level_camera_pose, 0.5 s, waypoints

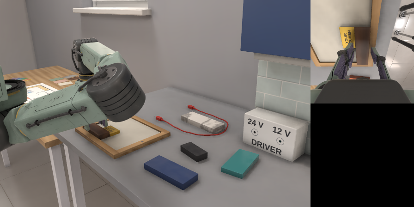R -219 394 912, 0 100 0, -77 0 -63, 48. Base. Camera 442, -1 34 94, 100 4 0
R445599478500600500423500437048 B500500500

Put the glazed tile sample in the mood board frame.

R465591468500600500410500457075
